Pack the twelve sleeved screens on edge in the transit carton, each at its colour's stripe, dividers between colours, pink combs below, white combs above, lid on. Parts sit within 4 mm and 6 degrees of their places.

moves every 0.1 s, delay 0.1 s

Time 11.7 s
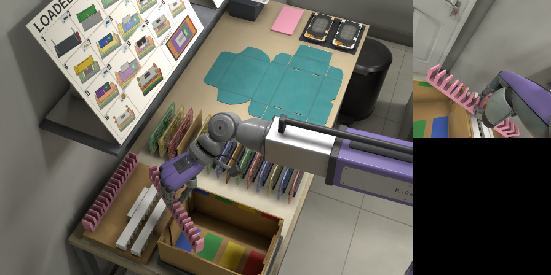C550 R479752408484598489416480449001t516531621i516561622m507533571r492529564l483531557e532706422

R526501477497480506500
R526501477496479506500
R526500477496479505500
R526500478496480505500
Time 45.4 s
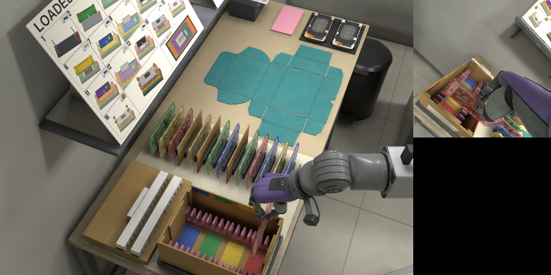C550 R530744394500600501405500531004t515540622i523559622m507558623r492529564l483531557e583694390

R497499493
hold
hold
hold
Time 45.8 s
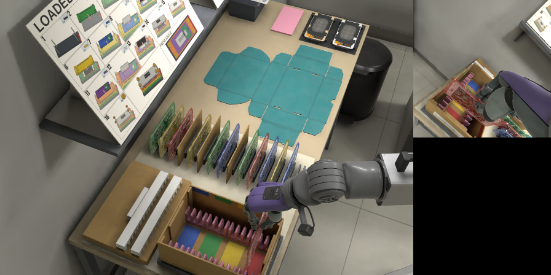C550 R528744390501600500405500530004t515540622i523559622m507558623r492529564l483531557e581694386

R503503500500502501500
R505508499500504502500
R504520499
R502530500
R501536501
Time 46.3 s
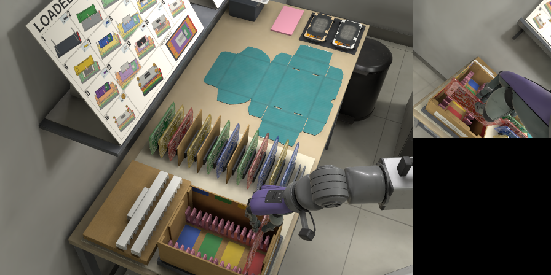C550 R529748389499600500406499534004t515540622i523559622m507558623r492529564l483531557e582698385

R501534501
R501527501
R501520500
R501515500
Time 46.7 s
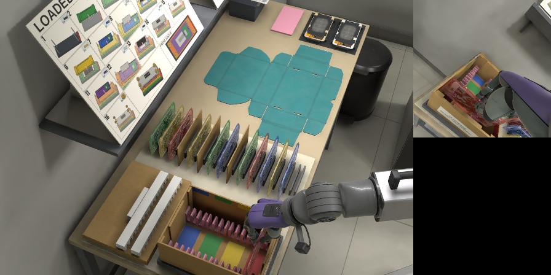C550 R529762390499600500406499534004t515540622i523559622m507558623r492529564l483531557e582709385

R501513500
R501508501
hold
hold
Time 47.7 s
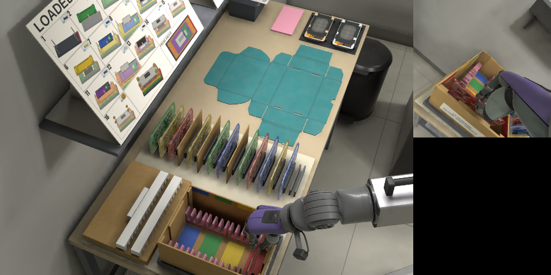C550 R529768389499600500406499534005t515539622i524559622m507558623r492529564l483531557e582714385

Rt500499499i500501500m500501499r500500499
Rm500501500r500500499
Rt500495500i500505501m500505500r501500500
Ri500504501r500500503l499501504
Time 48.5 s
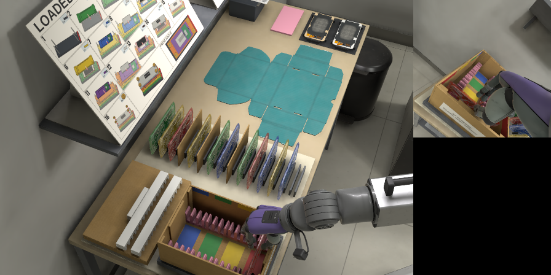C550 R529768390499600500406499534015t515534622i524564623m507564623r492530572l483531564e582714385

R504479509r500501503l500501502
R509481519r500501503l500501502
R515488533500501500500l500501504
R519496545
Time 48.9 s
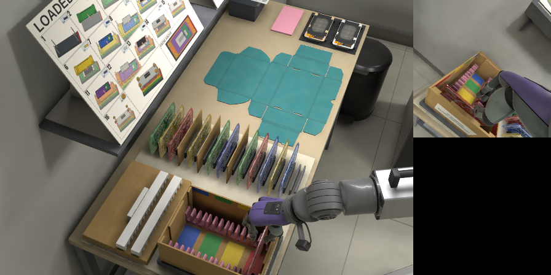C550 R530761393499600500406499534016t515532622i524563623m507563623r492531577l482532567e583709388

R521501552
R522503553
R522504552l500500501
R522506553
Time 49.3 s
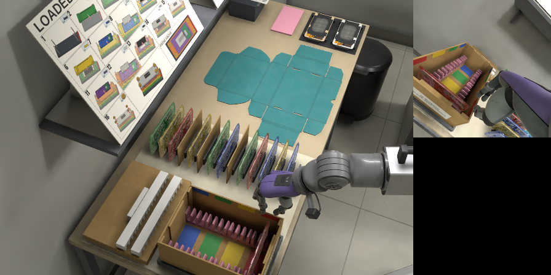C550 R538761412499600500406499534016t515532622i524563623m507563623r492531578l482532570e591708403

R521508552
R522510552500501499500
R522510551
R521510551
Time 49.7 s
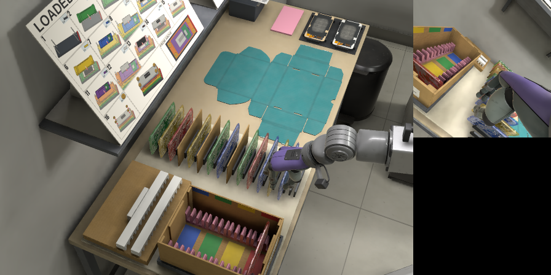C550 R546764433499600500406499535016t515532622i524563623m507563623r492531578l482532570e598711420

R519509546
R517508540
R514506530
R510504522
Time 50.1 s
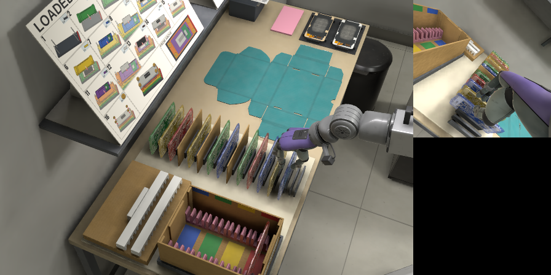C550 R553768451500600500406500535016t515532622i524563623m507563623r492531578l482532570e604714435

R506501512
hold
R501499500500501500500
hold
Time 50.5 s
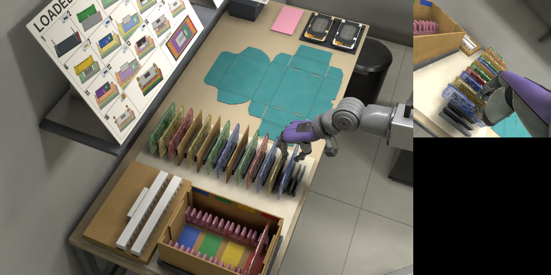C550 R556770457500600500406500535016t515532622i524563623m507563623r492531578l482532570e606715440

hold
hold
R502506500
R502513499501500500500
R502517499
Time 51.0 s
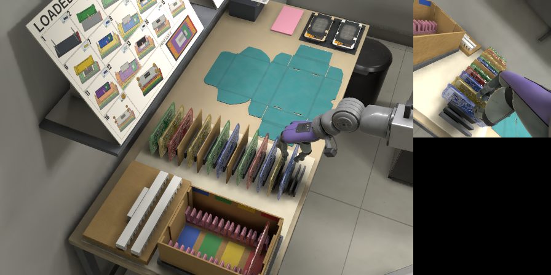C550 R556770457500600500407500536016t515532622i524563623m507563623r492531578l482532570e605716439

R501515499t500501500i500497499m499499500
R501510500t500505500i500494499m499496500
Ri500496499
R501501501i500499500m500497501
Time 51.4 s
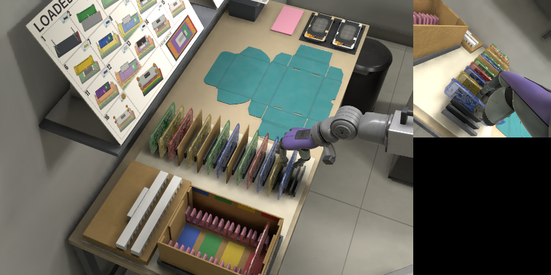C550 R556776456500600501407500536013t515533622i524560622m506561622r492531578l482532570e605721439

Rt500504500i500498499m500496500
Ri500496499m500496500
Rt500499500i500497499m500495500
Rt500502499i500504501m500499500
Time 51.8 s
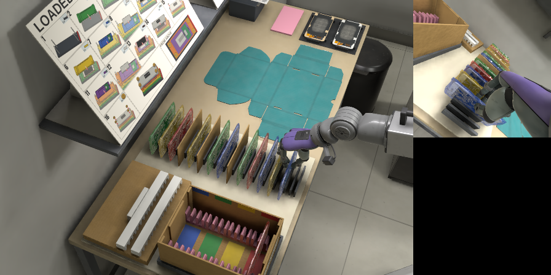C550 R556777456500600501407500536006t515537622i524558622m506557623r492531578l482532570e605721439

R501499500t501508497i499503501m500498499r500499497l501500499
Rt501514495i499500500m500497497r500499496l501499496
Ri499497499m500495497l502499496
Ri499496499m500492496r500499496l502499496
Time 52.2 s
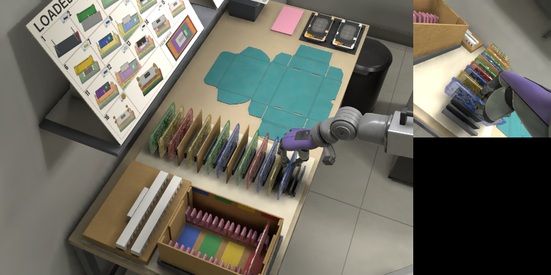C550 R556777456500600501407500536005t516539621i523560622m506558623r492531577l482532569e605721439

Rt501509497m499491496r500499496l502500496
R501494500r500499496l501499496
R501484500r500499496l501499496
R501474499t501510496i500497499r500499496l500499496
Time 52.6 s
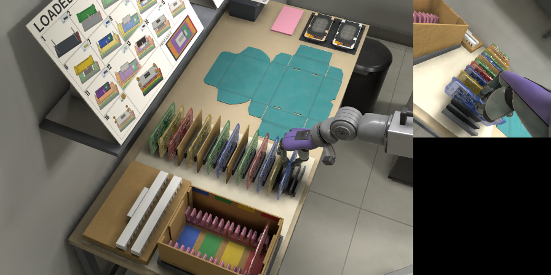C550 R556776456500600501407500536004t516540621i523559622m506558623r492530573l484531563e605721439

R500467497
R496462489500499500500r500499496
R490459478r500499496l500501498
R486457468
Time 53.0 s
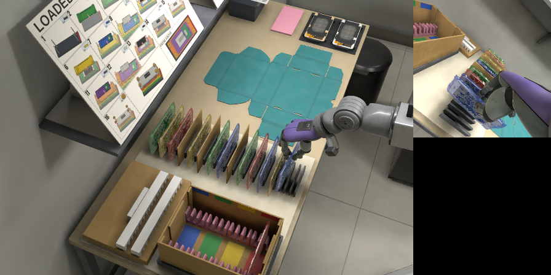C550 R555764455500600501406500535004t516540621i523560622m506557623r492528569l484530559e605711437

R484457464499499500500
R479460464t500509496m500493497r500500497
R472469467500499500500
R463480470500499500500
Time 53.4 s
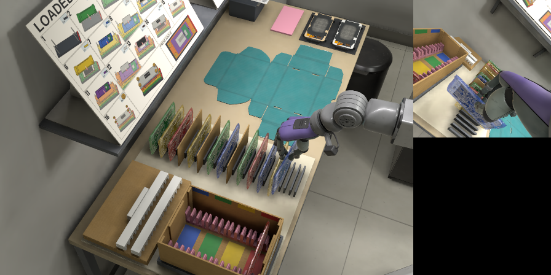C550 R549748441500600500406500534004t516540621i523560622m506557623r492528566l483531557e600698427

R455490472
R449496474499499501500
R446500475
R445501476500498501500
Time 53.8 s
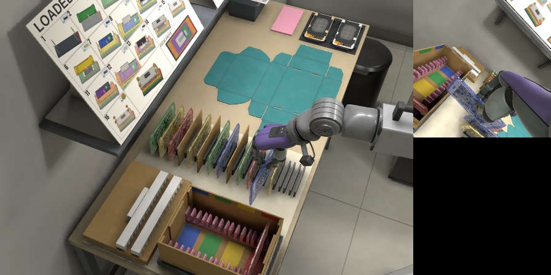C550 R531743429501600501406500533004t516540621i523560622m506557623r492528565l483531557e583693418

R445501476
R445501476
R446501476499499501500
R448501476t499509497r500501498
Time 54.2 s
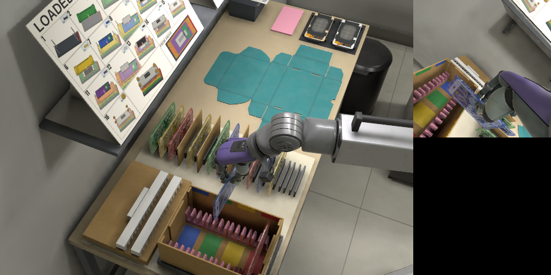C550 R509744419501600501405500532004t516540621i523560622m506557623r492528565l483531557e561694410

R453500479500499501500
R462500483
R472500488500499501500
R483499492
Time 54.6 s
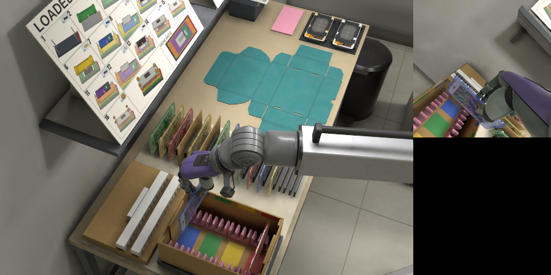C550 R489744411501600501405500531004t516539621i523560622m506557623r492528564l483531557e542694404

R493498496
hold
hold
R501499501
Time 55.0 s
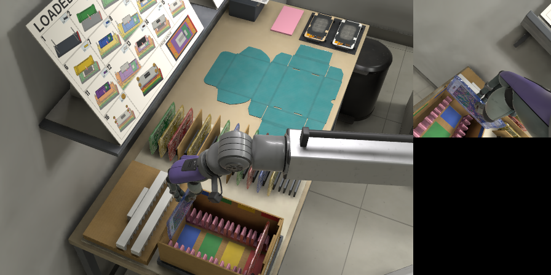C550 R485744408500600501405500530004t516539621i523560622m506557623r492529564l483531557e538694402

R501500501
R501503501500498500500
R502508501499496500500
R502519501499496500500
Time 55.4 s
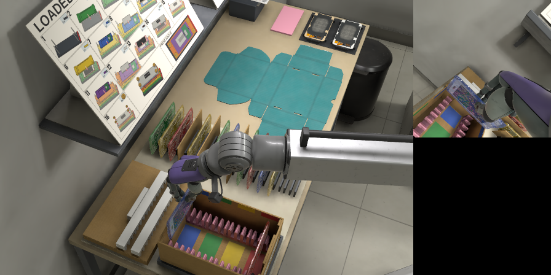C550 R485745408500600501404500529004t516539621i523560622m506557623r492529564l483531557e538695402

R502529501
R501535500
R501533500
R501527500
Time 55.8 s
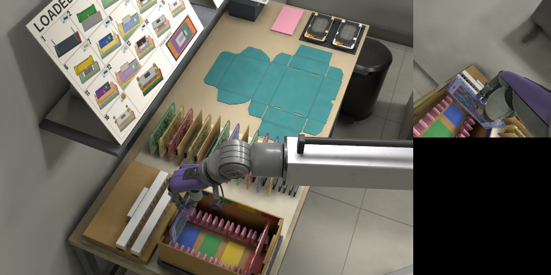C550 R485756409500600500403500526004t516539621i523560622m506557623r492529564l483531557e538704404

R502521500
R502515500
R502513500
R501508500
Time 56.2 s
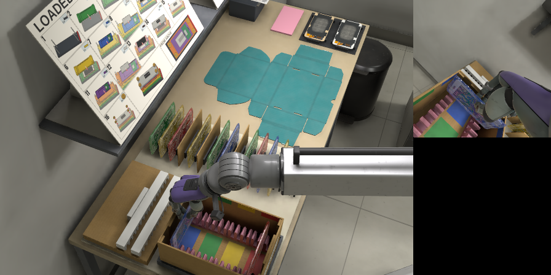C550 R485765408500600500403500526004t516539621i523560622m506557623r492529564l483531557e538712404

hold
Rt498509497
hold
hold
hold
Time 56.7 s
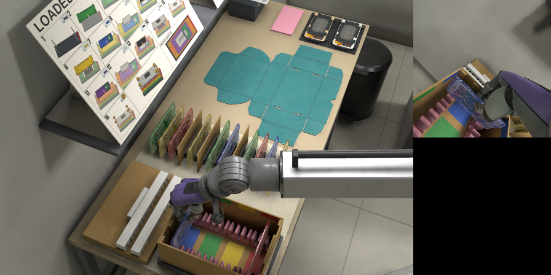C550 R485768408500600500403500526004t515540622i523560622m506557623r492529564l483531557e538715404

hold
R502497501
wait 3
R501499500t499507497i500497499m500494497
R501500500t500502499i500499500m500498499r500500499
Rt500499500i500501500m500501500r500500501
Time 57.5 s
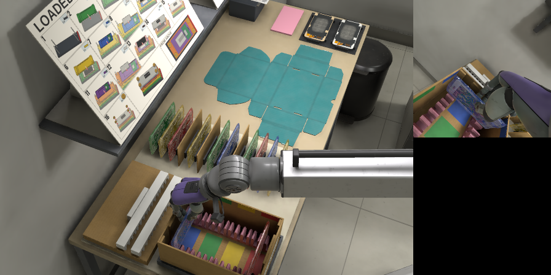C550 R485768409500600500403500526004t515539622i523560622m506557623r492529564l483531557e538714404

Rr499500500
R501498500t500499500i500501500m500501500r500500499
Ri500501500m500501500r500500499
Rt500497500i500503500m500503500
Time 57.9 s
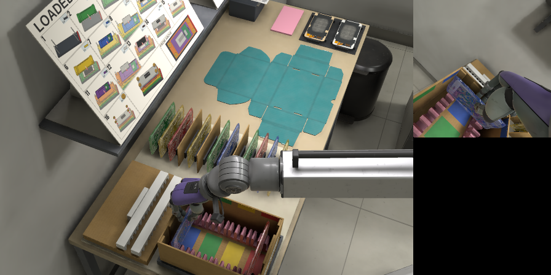C550 R485768409500600500403500526007t516538622i523561622m506559623r492528565l483531557e538715404

Rt500496500i500503500m500504500r500500502l500500502
Rt499495500i500504501r499500503l500500506
R501494500i500502501r499502506l500500505
R501486500i500500501m500502500r499502506
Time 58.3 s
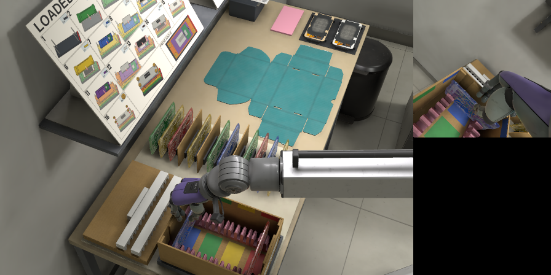C550 R485768409500600500403500526014t515534622i523564622m506561623r492528567l483531559e538715404

R505480503i500498500r500502505l500500502
R512479508r500501503l500500502
R522484517500501500500i500498500r500501505l499501507
R533492526l499502507
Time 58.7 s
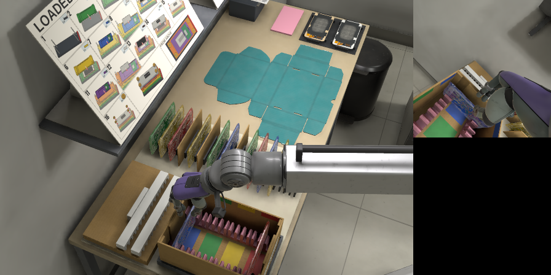C550 R487762410500600500403500526016t515532622i523564623m506563623r492531573l483531563e540709405

R542498533500502500500l500502506
R545501535500502500500l500501503
R545501535501502500500
R544502534500502500500
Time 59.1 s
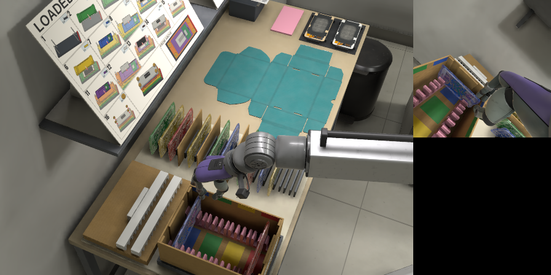C550 R501760422500600500404500528016t515532622i523563623m506563623r492531578l482532570e554708414

R544504534500503500500
R544507534
R544508534500502499500
R544509535500502499500
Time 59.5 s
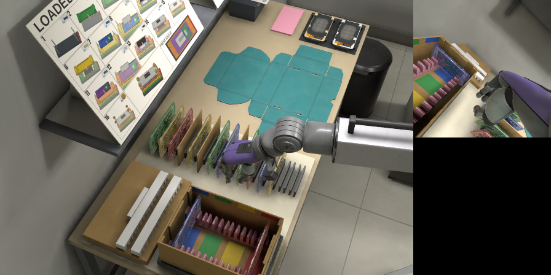C550 R518762435499600500405499531016t515532622i523563623m506563623r492531578l482532570e571710424

R543508534500502499500
R543509534501502499500
R540508531501502500500
R536507528500502500500
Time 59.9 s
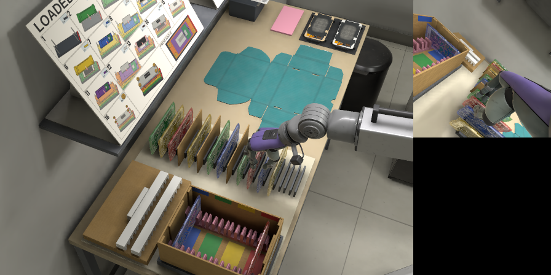C550 R535766449500600500406500533016t515532622i523563623m506563623r492531578l482532570e586713435

R530505523
R523504518500501499500
R515503511
R507501505
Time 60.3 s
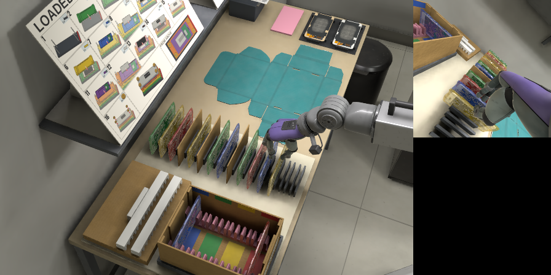C550 R547769458500600500406500535016t515532622i523563623m506563623r492531578l482532570e597715442

hold
hold
hold
R501506500
R502513499501501500500
